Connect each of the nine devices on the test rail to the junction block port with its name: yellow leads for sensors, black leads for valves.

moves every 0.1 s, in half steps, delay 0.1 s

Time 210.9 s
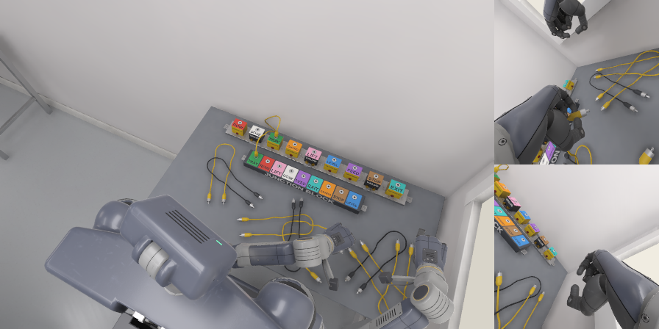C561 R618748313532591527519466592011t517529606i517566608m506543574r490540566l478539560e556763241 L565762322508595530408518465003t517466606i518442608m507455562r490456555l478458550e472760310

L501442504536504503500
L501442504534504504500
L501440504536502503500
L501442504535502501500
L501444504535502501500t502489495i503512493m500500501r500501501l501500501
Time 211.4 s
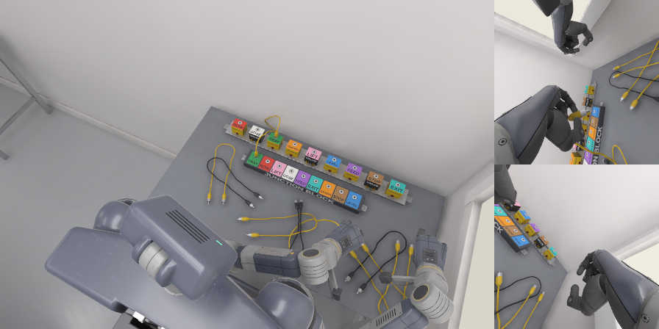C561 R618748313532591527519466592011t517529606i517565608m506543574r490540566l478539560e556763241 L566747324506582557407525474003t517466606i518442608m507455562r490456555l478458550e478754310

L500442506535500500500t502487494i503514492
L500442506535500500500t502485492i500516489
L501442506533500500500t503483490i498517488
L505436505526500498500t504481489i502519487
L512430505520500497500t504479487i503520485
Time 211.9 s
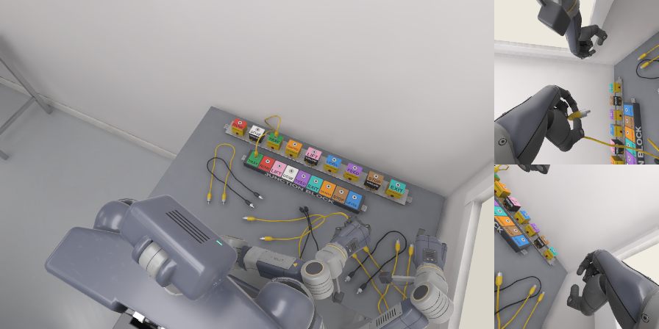C561 R618748313532591527519466592011t517529606i517565608m506543574r490540566l478539560e556763241 L567730327507559580407532484002t517466606i520443608m507455562r490457556l478458551e482749312

L516422506512500499500
L520416507
L522414507
L524414506
L524412506
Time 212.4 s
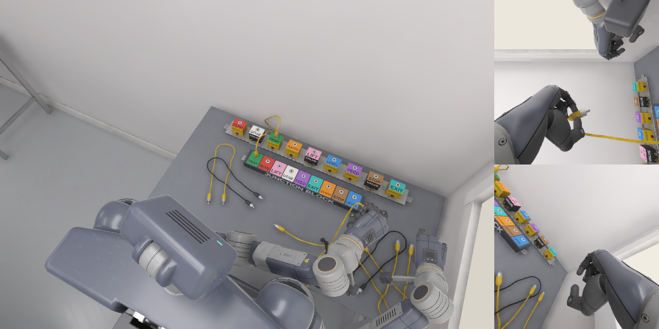C561 R618748313532591527519466592011t517529606i517565608m506543574r490540566l478539560e556763241 L574707329507553584407534486002t518466606i519443608m507455562r490457556l478458551e491732310

L522412507
L522414507
L521420509502502500500
L514448513
L503486520500500502500
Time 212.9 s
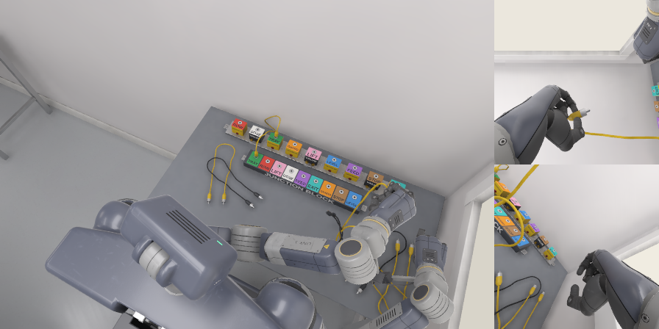C561 R618748313532591527519466592011t517529606i517565608m506543574r490540566l478539560e556763241 L581685332507553585407534486002t518466606i519443608m507455562r490457556l478458551e495711308

L493532531501500506500
L483570537502500508500
L476592543502498508500e485584524
L474596544502498510500t504481489i504519487
L471592549500500510500t503485492i503515490m500500499r499499499l500500499
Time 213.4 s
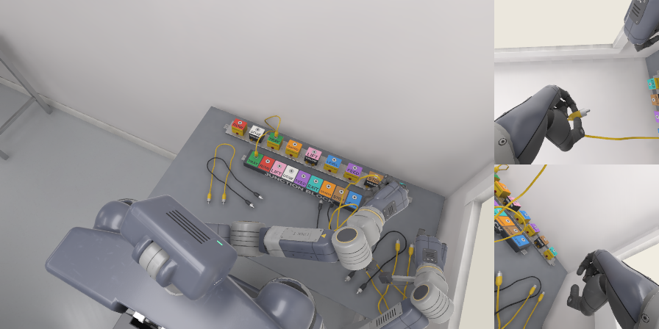C561 R618748313532591527519466592011t517529606i517565608m506543574r490540566l478539560e556763241 L578700342503552585405528486002t518466606i519443608m507455562r490457556l478458551e492728315

L468586555500500508500t502489495i502512493l500499499
L464582563502498508500t501491496i502510494
L461578567502498508500
L461574567500500508500m500500501l500501500
L462574569500500508500
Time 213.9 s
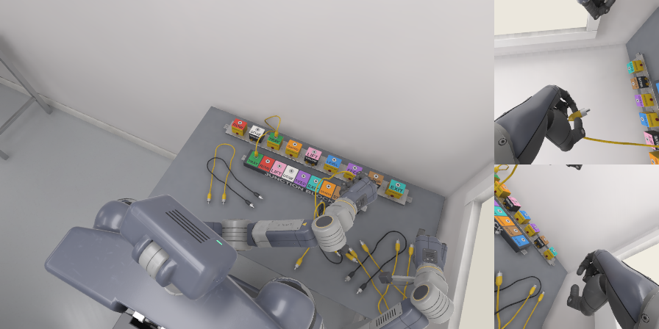C561 R618748313532591527519466592011t517529606i517565608m506543574r490540566l478539560e556763241 L569724359498551586403520486003t519466606i518443608m507455562r489456555l478457550e481747325

L462574569502498508500
L460574570501498506500
L460574570501500506500
L462576569502500508500
L462576569502500508500
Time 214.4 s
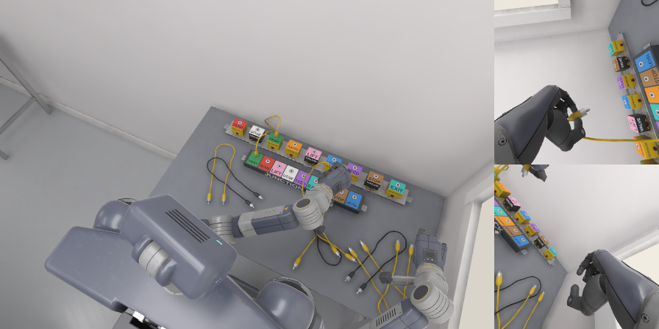C561 R618748313532591527519466592011t517529606i517565608m506543574r490540566l478539560e556763241 L558747381494550586402513486003t519467606i518443608m507455563r489456555l477458550e468761332

L462574569502500508500
L461574567501500506500
L464576563500500506500
L471578550500500508500
L478578536502500508500
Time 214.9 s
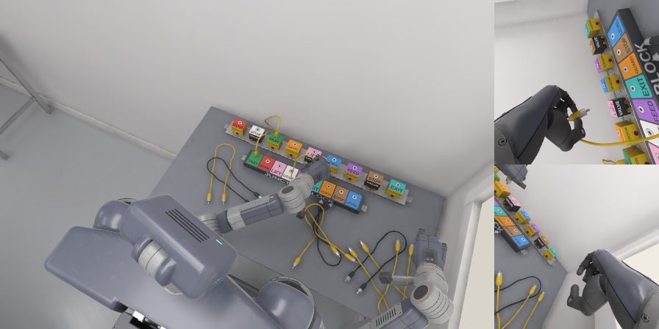C561 R618748313532591527519466592011t517529606i517565608m506543574r490540566l478539560e556763241 L549769399490549587401506486003t519467606i518443608m507455563r489456555l477458550e456768335

L485570522501500506500
L492556510501500506500
L495536503
L496516501500500502500
hold
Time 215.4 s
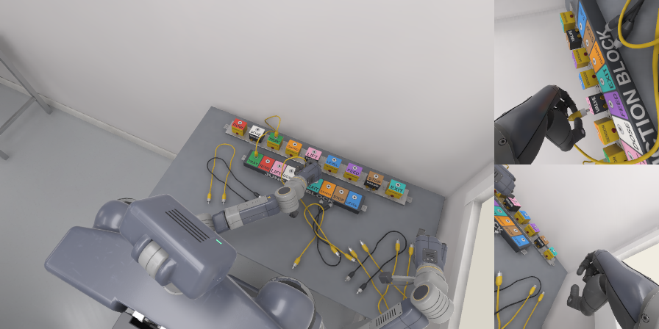C561 R618748313532591527519466592011t517529606i517565608m506543574r490540566l478539560e556763241 L547782403488547587401502485003t519467606i518443608m507455563r489456555l477458550e454769335

L498498499
L498500499
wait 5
R496498501
hold
hold
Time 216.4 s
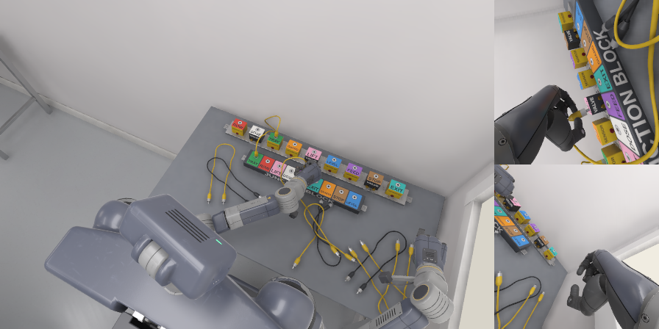C561 R618748313532591527519466592011t517529606i517565608m506543574r490540566l478539560e556763241 L547783403488547587401501485003t519467606i518443608m507455563r489456555l477458550e454769335

R496498499
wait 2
L498508500503500503500
L498520500506500507500
L498534500506500509500
L496542501506500509500
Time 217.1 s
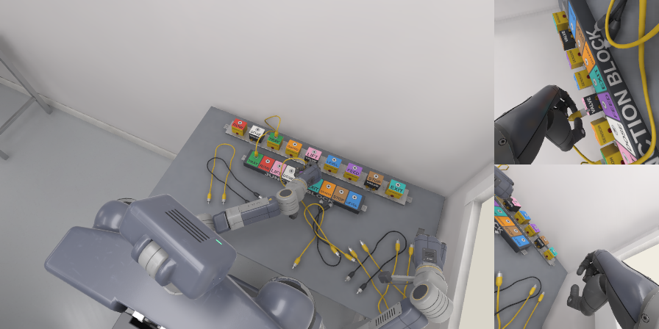C561 R618748313532591527519466592011t517529606i517565608m506543574r490540566l478539560e556763241 L547788403485543589401496485003t519467606i518443608m507455563r489456555l477458550e454769335

L498536500505500505500
L498526499
L496516499
L496510499
L496510499t501488494i503512493r500501501l501500501
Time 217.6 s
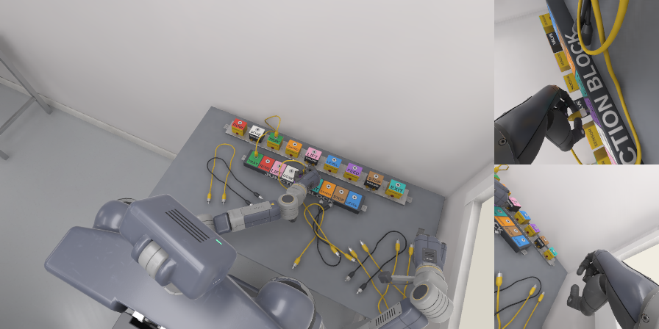C561 R618748313532591527519466592011t517529606i517565608m506543574r490540566l478539560e556763241 L547793403485541590401496485003t518466606i518443608m507455563r489456555l477458550e454769335

Lt502486492i503514491
Lt502484491i503516490
Lt503482490i504518488
Lt503480489i504520487
Lt504479488i504520486
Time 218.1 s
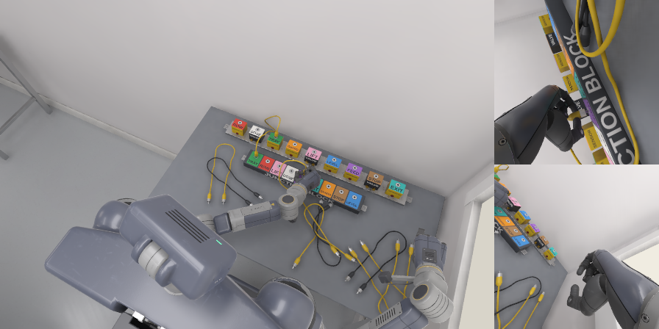C561 R618748313532591527519466592011t517529606i517565608m506543574r490540566l478539560e556763241 L548794403485541590401496485002t517466605i518443607m507455563r490457556l478458551e454769335

Lt504478487i505521485
L492508500t504477485i505522483
L490512500i505523483
L489518499t505477486
L487526499
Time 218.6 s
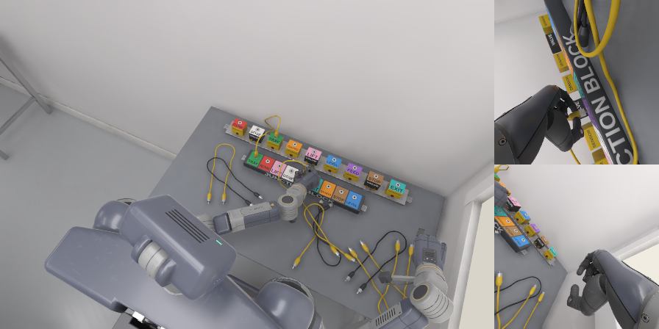C561 R618748313532591527519466592011t517529606i517565608m506543574r490540566l478539560e556763241 L547794403485541590401496485002t517465605i519442607m507455563r490457556l478458551e454769334

L487528499499500502500
L487526499
L488526501
L488526501
hold
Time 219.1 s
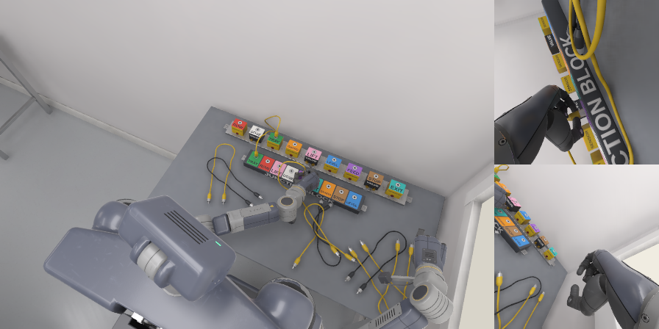C561 R618748313532591527519466592011t517529606i517565608m506543574r490540566l478539560e556763241 L547796403486541590401497486002t517465605i518442607m507455563r490457556l478458551e453769334

hold
L488516501
L490508500
L492500500
L492494500t503477485
L492492500
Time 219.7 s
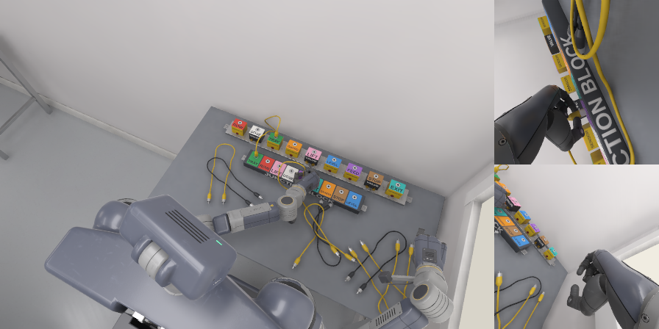C561 R618748314532591527519466592011t517529606i517565608m506543574r490540566l478539560e556763241 L547795403485542590401495486002t518465605i519442608m507455563r490457556l478458551e453770334

hold
hold
Lt502482490i504519488
Lt500494497i501507497
Lt500501500i501500500
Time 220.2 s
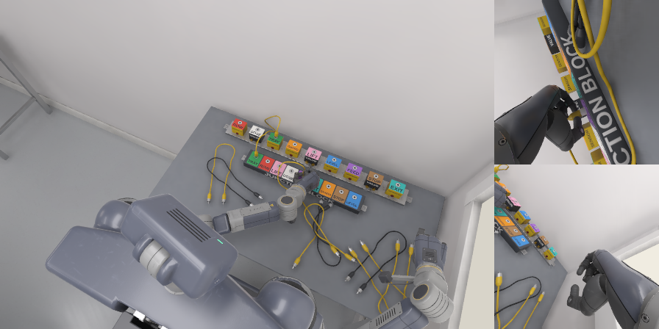C561 R618748313532591527519466592011t517529606i517565608m506543574r490540566l478539560e556763241 L547795403485541590401495486002t519465606i518442608m507455563r490457556l478458551e453770334

Lt499502500i500499500
Lt500504500i500498499
Lt499504501i499497499
Lt499504500i499495499m500501505r500501502l501502502
Li499495499m500502507r500502506l501502505
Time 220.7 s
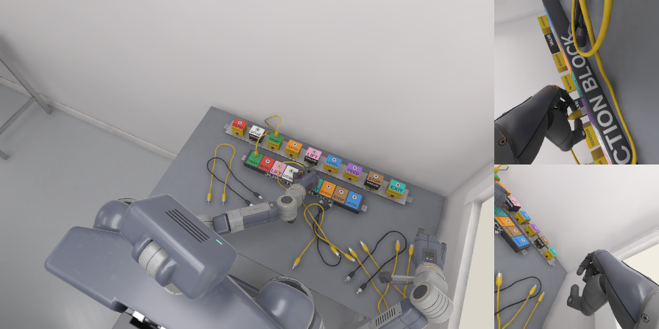C561 R618748313532591527519466592011t517529606i517565608m506543574r490540566l478539560e556763241 L546795403485541590401495485009t518470606i518437608m507455563r490457556l478459551e453770334

Lt500501500i500498500m500502508r500501504l500500504
Lm500500506l500500503
Li500501500m500499504r500500502
L500496498l500500502
L499490494m500500502r500500502l501500502
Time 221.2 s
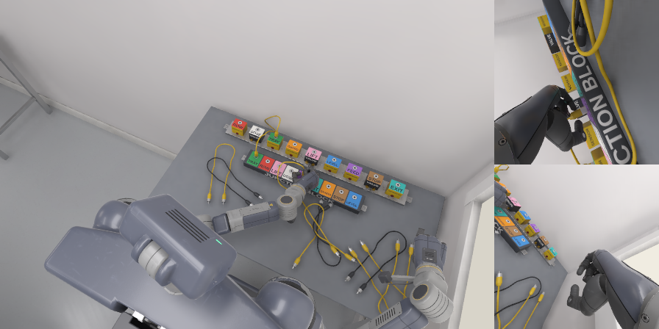C561 R618748313532591527519466592011t517529606i517565608m506543574r490540566l478539560e556763241 L547794403485541590401495485011t518471606i517435608m507456573r490459562l478460557e453770334

L499478486r500500502
L500466477r500500502l501500501
L504454466r500500502l500500501
L505446455
L507436445r500501501l500501501
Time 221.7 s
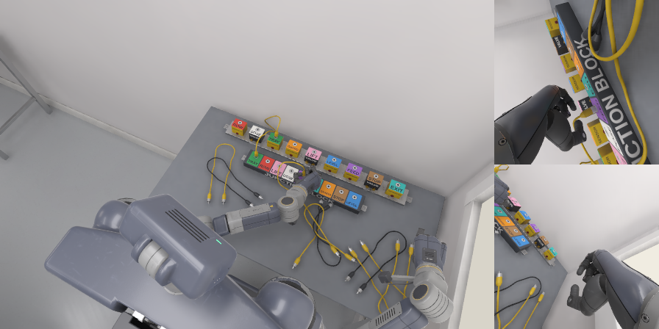C561 R618748313532591527519466592011t517529606i517565608m506543574r490540566l478539560e556763241 L548784395485541590401495486011t518471606i517435608m507457574r490459565l478460559e454770332

L506430441
L493430448498498499500
L474438463495494497500
L443454487490490494500
L414470511487488491500
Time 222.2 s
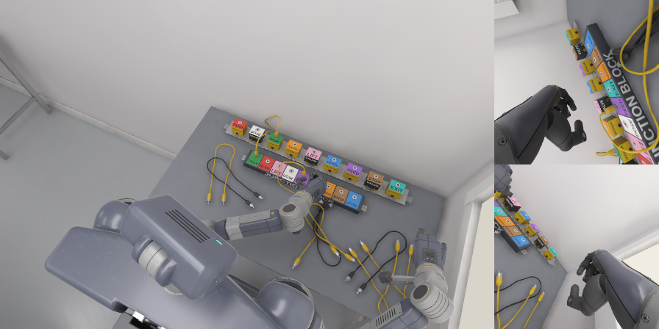C561 R618748313532591527519466592011t517529606i517565608m506543574r490540566l478539560e556763241 L545769384483544588401496483011t518471606i517435608m507457574r490460566l478461559e454770330

L397480526487486489500
L392484529485486489500
L394484529485486489500
L394484529487486489500
L394484529486486487500
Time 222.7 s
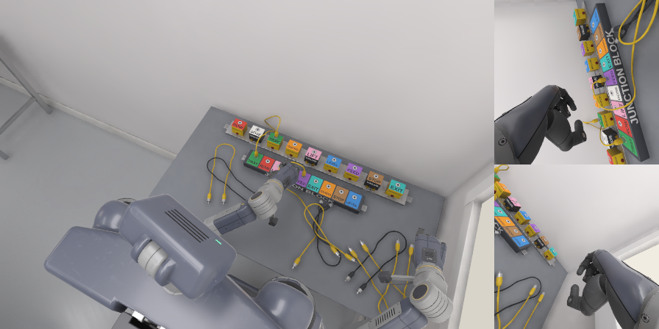C561 R618748313532591527519466592011t517529606i517565608m506543574r490540566l478539560e556763241 L517764391479558579404504471011t518471606i517435608m507457574r490460566l478461559e440777327

L394484529486486487500
L392484529486486487500
L392484529488486486500
L394484529488488486500
L394484529488488486500
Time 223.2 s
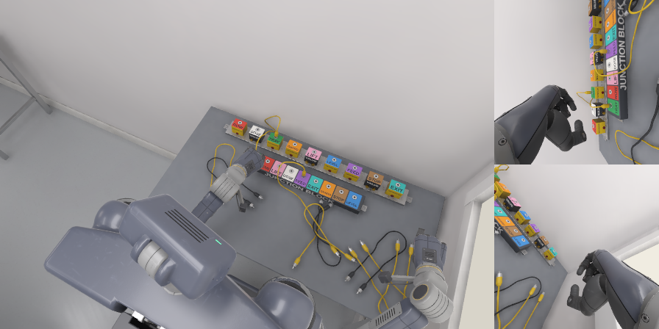C561 R618748313532591527519466592011t517529606i517565608m506543574r490540566l478539560e556763241 L487760399478570568410512459011t518471606i517435608m507457574r490460566l478461559e430779323

L392484529488488486500
L392484529488488486500
L392484529490488486500
L392484529490488484500
L392486529490490484500e512496530
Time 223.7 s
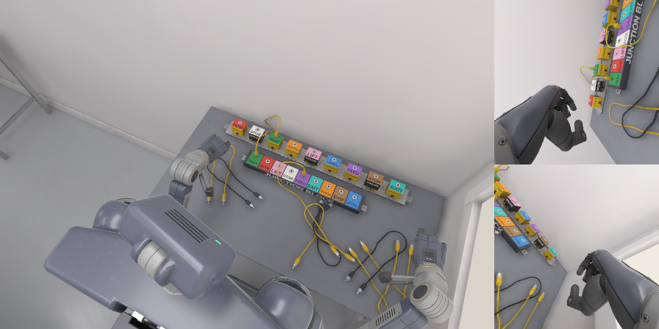C561 R618748313532591527519466592011t517529606i517565608m506543574r490540566l478539560e556763241 L455756408483581556418519447011t518471606i517435608m507457574r490460566l478461559e428779324

L392486529490490484500
L393486527492490484500
L391484527492490484500
L391484527492490484500
L391486527492490484500
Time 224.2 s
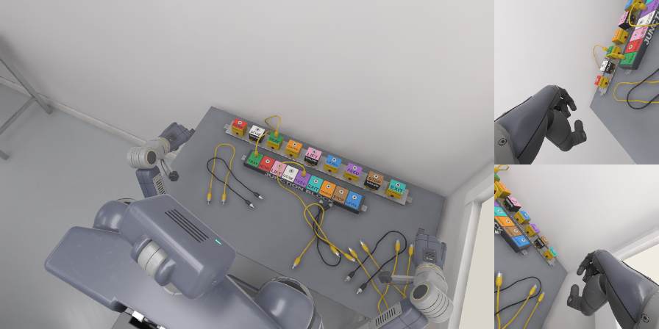C561 R618748313532591527519466592011t517529606i517565608m506543574r490540566l478539560e556763241 L426752416491587548427527438011t518471606i517435608m507457574r490460566l478461559e428776339

L391486527494490485500
L393486527494492485500
L399486525494492485500
L411488522495492487500
L441492513498494490500
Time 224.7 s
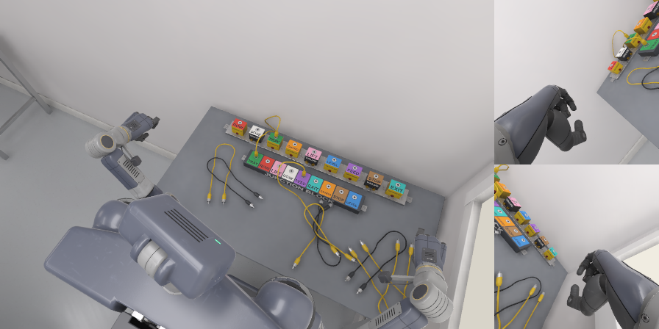C561 R618748313532591527519466592011t517529606i517565608m506543574r490540566l478539560e556763241 L401749422500590543436533431011t518471606i517435608m507457574r490460566l478461559e419766357

L470496505
L490498500
L498498499500500500500
hold
hold
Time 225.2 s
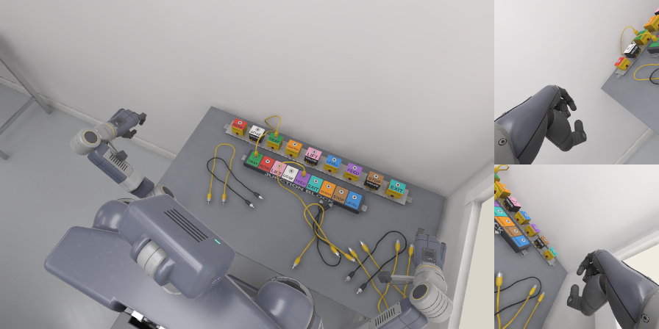C561 R618748313532591527519466592011t517529606i517565608m506543574r490540566l478539560e556763241 L395748424503591542438534430011t518471606i517435608m507457574r490460566l478461559e417765359

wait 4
L500500498
hold
hold
B499501500
B493507500
B482517500
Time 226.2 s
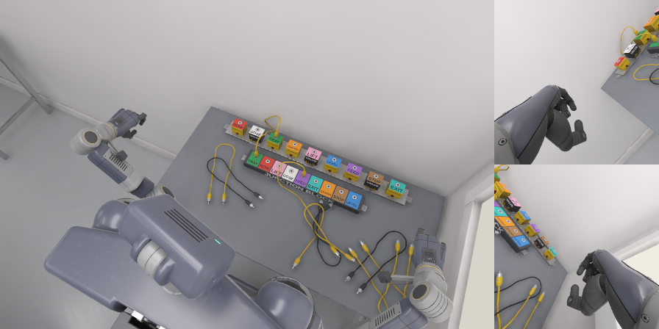C561 R617749313531591527519466592011t517529606i517566608m506543574r490540566l478539560e555763240 L394748423502591542438534430011t518471606i517435608m507457574r490460566l478461559e416765358

B472526500
B468531500
B471529500
B479520500
B491508500
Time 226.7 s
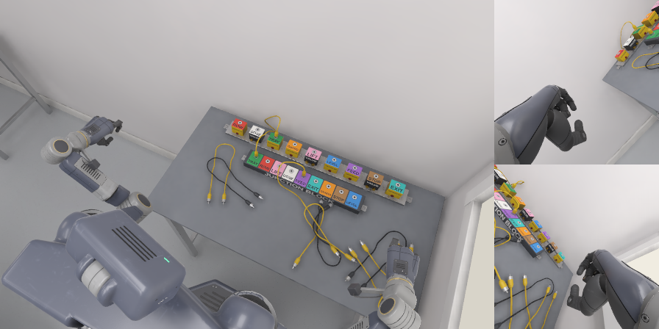C561 R595746305533590527518465592011t517529606i517565608m506543574r490540566l478539560e535763233 L371748416503591542438535430011t518471606i517435608m507457574r490460566l478461559e396765351

hold
hold
hold
hold
hold
